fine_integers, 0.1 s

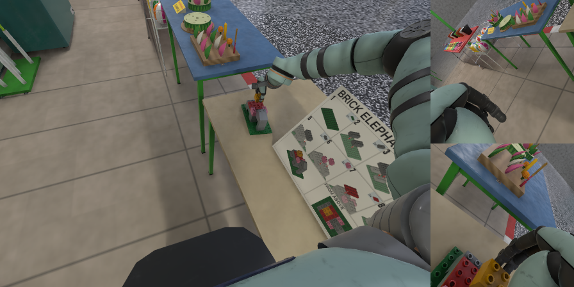R 608 -375 106, -2 0 -100, 97 -24 -2, 26, tips 12 19 104, 18 57 105, 3 58 105. L 332 396 410, 0 0 -100, -96 29 0, 28, tips 13 -11 104, 13 -67 105, 5 -37 62. Base. Camera 113 -22 608, 53 -19 -83, -29 -96 3
60803,-37502,10565,-24639,-19371,269,2581,1191,1941,10424,1832,5740,10520,312,5825,10506,33177,39635,40976,-18673,25258,-11,2834,1304,-1111,10435,1276,-6728,10509,544,-3681,6221,0,0,0

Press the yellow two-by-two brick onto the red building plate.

62046,-37755,8590,-23923,-20234,39,1108,1506,4512,9577,1726,3975,9922,340,4922,10206,33213,39637,40961,-18681,25272,1,2804,1308,-1110,10435,1283,-6753,10503,545,-3691,6143,-14,1,0
